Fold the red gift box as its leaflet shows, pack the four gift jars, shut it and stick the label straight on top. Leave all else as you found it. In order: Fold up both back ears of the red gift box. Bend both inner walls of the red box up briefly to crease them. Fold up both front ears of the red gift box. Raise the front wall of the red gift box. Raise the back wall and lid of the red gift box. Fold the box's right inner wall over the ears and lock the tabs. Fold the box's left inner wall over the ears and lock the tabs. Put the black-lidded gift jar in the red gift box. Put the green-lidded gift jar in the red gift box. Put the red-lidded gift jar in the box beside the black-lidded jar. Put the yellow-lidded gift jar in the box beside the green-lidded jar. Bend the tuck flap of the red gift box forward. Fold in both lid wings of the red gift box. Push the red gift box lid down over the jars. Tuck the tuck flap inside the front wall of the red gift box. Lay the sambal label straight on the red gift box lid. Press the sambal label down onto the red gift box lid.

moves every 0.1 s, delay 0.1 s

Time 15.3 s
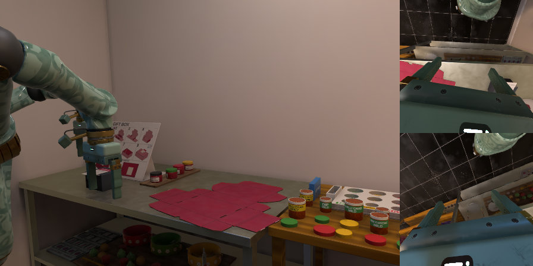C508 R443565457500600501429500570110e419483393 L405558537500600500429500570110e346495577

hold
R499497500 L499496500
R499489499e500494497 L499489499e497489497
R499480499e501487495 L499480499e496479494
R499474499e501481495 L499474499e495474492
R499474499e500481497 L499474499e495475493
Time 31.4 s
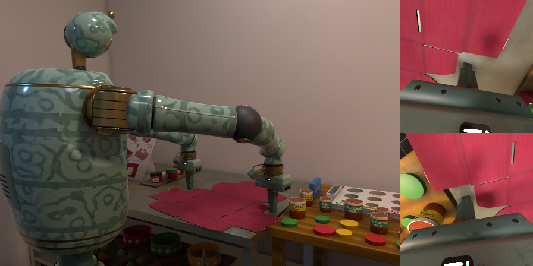C508 R563606521501600499430501571000e532524462 L489606595500600501430500571000e420534607

R493504505 L505502493
R491504507 L506502493
R491504508 L506502493
R491503508 L506501494
R494500506 L504498495
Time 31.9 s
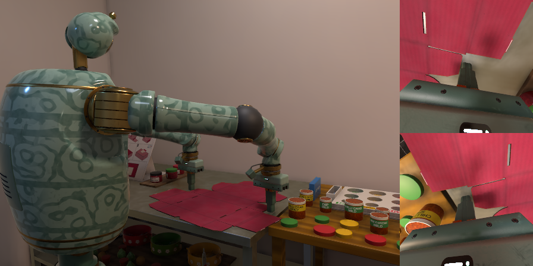C508 R561606523501600499430502571000e532524462 L491606593499600500430499571000e422534606

R495496504 L503494497
R495488504 L503486496
R493480506 L504479493
R490475509e502484501 L508475489
R489475511e501483502 L510475488
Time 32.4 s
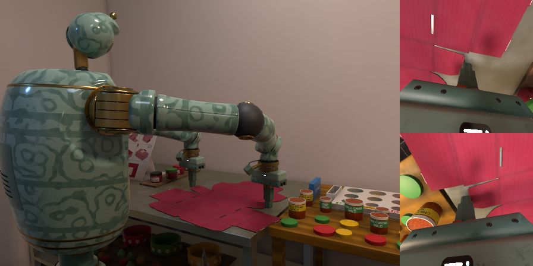C508 R560602524501600499430502571000e533521462 L492602592499600501430498571000e423532606

R495484505 L504483494
R504498496 L495497504
R510518489 L489518511
R511531488 L488531511
R506525492 L492525507
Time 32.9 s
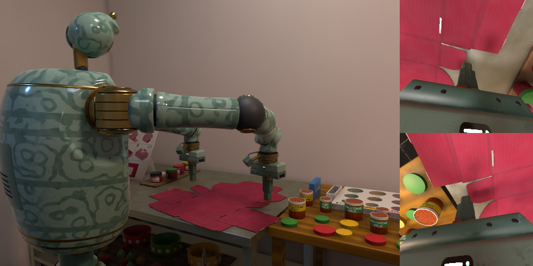C508 R560598524500600500430500571000e533519461 L492598592499600500430500571000e423529607

hold
R500499500
L499500500
R499500501 L500501500
R496502504 L504502497
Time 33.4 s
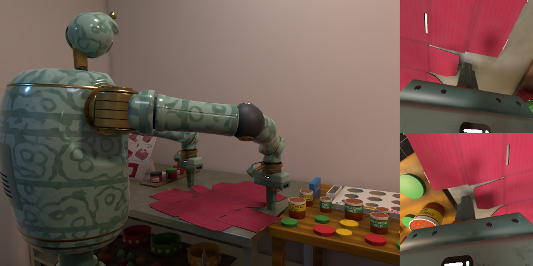C508 R562604522500600500430500571000e533523461 L490604594499600500430500571000e421533607

R493503507 L507502493
R494503506 L507494491
R497501502 L506485492500500499500
L507479491
L509481489
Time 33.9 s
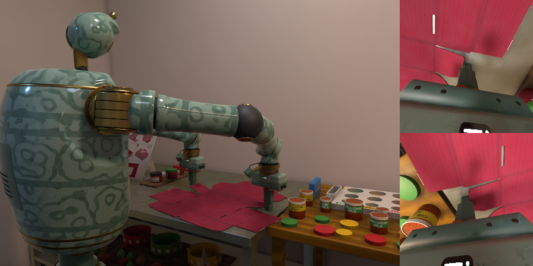C508 R560605524500600500430500571000e532523462 L492602592500600500430500571000e423532606

L512483486
L513486485
L516490482
R499500501 L518495480
L519499478499500499500
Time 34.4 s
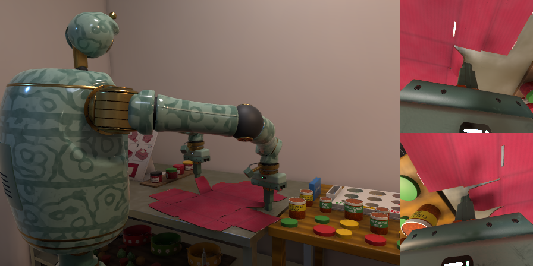C508 R560605524500600500430500571000e532523462 L499594586500600500430500571000e429528603

L519504479
L517511481497500497500
R499498500 L514517484496500496500
R497491502 L510520489495500495500
R495482505 L508519492496500495500
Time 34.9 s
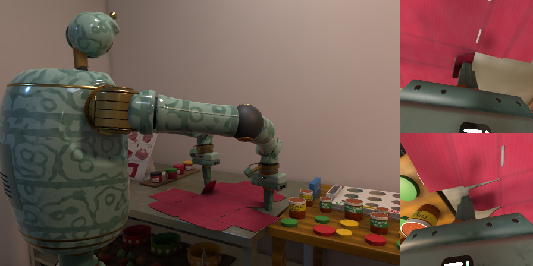C508 R560605524500600500430500571000e532523462 L508598576503600496430505571000e437531595

R493479507 L505517495497500496500
R490480509 L502514497498500498500
R488482511 L500508499
R487485514500500501500
R485490516
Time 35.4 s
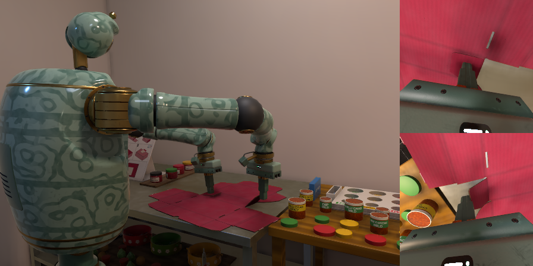C508 R556596528501600500430500571000e533518463 L511605573508599491430512571000e437536593

R482495519
R480501521501500501500e497497517
R480506521502500502500
R483511518503500503500
R486516515504500504500
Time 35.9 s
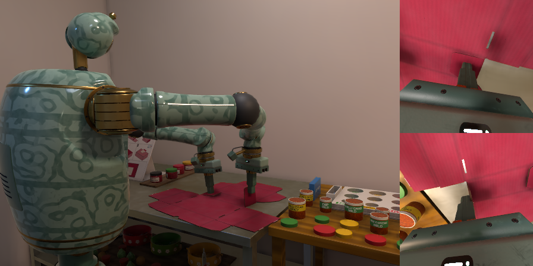C508 R547594538499600501430498571000e531516470 L511605573509599491431512571000e437536593

R490520511505500504500
R492520509505500504500
R495517505503500503500
R498513503502500502500
R500507501
